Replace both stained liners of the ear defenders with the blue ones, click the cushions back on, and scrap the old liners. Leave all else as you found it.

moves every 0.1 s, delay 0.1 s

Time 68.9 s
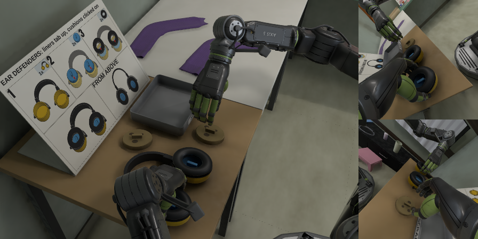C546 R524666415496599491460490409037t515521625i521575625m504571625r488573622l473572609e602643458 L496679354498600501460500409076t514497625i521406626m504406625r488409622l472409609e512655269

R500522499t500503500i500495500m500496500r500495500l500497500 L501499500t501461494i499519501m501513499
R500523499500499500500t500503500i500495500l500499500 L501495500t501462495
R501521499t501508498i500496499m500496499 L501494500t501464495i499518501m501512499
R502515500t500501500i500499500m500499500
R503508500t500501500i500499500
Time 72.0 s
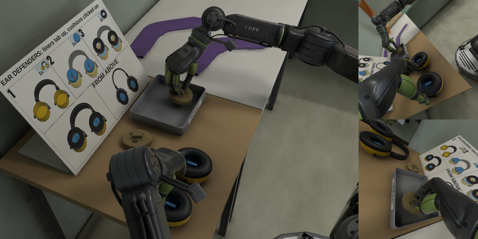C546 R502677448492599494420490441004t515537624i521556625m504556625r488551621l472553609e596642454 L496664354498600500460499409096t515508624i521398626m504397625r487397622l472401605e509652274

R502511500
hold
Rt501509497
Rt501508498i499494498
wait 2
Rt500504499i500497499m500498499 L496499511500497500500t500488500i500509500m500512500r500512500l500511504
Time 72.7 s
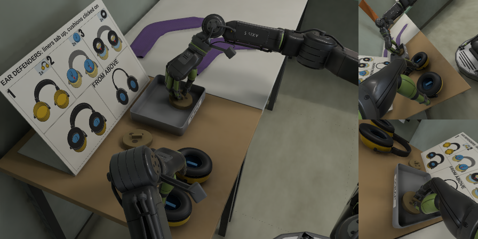C546 R502679449492599494420490441004t515537624i521556625m504556625r488551621l472553609e597643454 L496664354498600500460499409096t515508624i521398626m504397625r487397622l472401605e509652274

R501501499t500500499i501500500m500499500 L491499524501493500500
R501501500t500498500i500502500m500502500r500502500l500502500 L486500537502490499500t500489500i500510499m500512500r500512500l500512503
R501498500t500496500i500504500m500505500r500505500l500505500 L482501546503488499500t499490499i500509499m500512500r500512500l500510500
R501488500t500489501i500512500m500510500r500517501l500516500 L480501551503486499500t499488500i500511500m500512500r500512500
R502474500t500475500i500523500m500517500r500522501l500524500 L480500552503486499500t500487500i500512500m500512500r500512500
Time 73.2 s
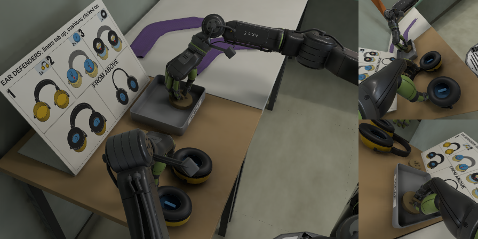C546 R502679449492600494420490441010t515534624i521558626m504559625r488554621l472556609e596642454 L488665372500600503475503403064t515493624i521413625m504414625r487414622l473419611e503655291

R504460502t500468500i500532500m500529500r500534500l500531500 L480500551504486500500t500488500i500512500m500512500r500512500l499507499e494499538
R509453507t500474500i500527500m500524501r500526500l498526498 L480500551504485500500t500490500i500512500m500512500r500512500l499511500e496497538
R518457518501500498500m500519500l501515497 L481500550504486500500t500491500i500512500m500512500r500511500e498497539
R527465531502501496500m500509499r500509499l501508497 L482500548503487501500t500491500i500505500m500505500r500505500l500505500
R531472536503500496500m500505499 L486500538502489501500t500497500i500506500m500504500r500504500l500502500
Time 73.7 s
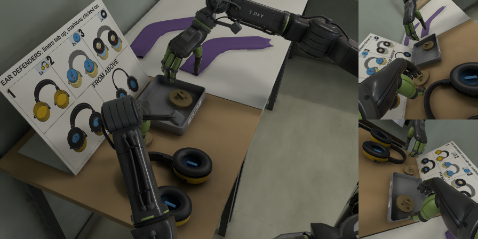C546 R509657457495600496419493442079t515500625i521594626m504592626r488591622l473591609e599630455 L476666402500600508504508400027t515475625i521432625m504434625r487433622l472432609e501653313

R532476536503500496500 L491499525502492501500t500496500
R525482527502500496500 L495499512502496501500t501493498i500506499m500503499
R518487518502500497500 Lt500499500i500501500m500501500
R509494508 Lt500500501
Lt500502501
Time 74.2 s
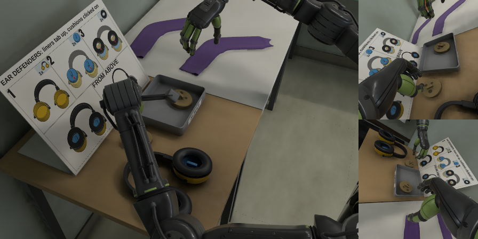C546 R520648470500600500419500441080t515499625i521594626m504594625r487595621l472596607e602623456 L473666409499599510511510401019t515470624i521436625m504436625r487435622l472432609e502652319

hold
R501499499
hold
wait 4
R501499498
hold
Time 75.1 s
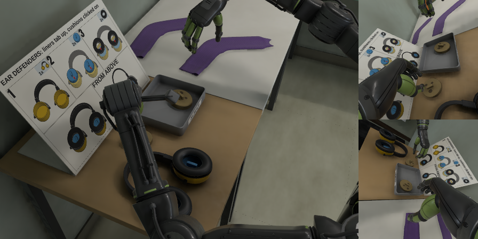C546 R520648470500600500419500441080t515499625i521594626m504594625r487595621l472596607e602623456 L473666409499599510511510401021t515471625i521435626m504435625r487435622l472432609e502652319

hold
hold
L501509499500502500500
L500519499500503500500
L500526498500503500500
L500527499500503500500
